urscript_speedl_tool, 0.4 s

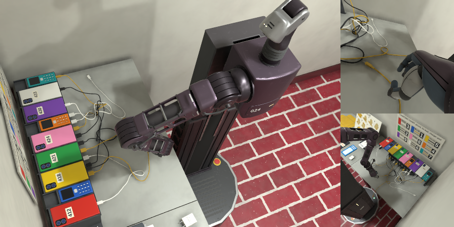R 53 1415 741, -42 91 2, 4 0 100, 13, tips 14 21 90, 14 58 91, 6 37 63, -8 34 56, -18 32 50. Base. Camera 1450, 11 84 53, 99 -12 0

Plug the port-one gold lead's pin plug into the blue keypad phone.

speedl(in_tool([0.093, 0.011, -0.032, 0.11, 0.00, -0.26]), a=5)
rq_move(213)
set_thumb([0.000, 0.000, 0.000])
set_index([0.000, 0.000, 0.000])
set_middle([0.000, 0.000, 0.000])
set_ring([0.000, 0.000, 0.000])
set_little([0.000, 0.000, 0.000])
set_base([0.000, 0.000, 0.000])
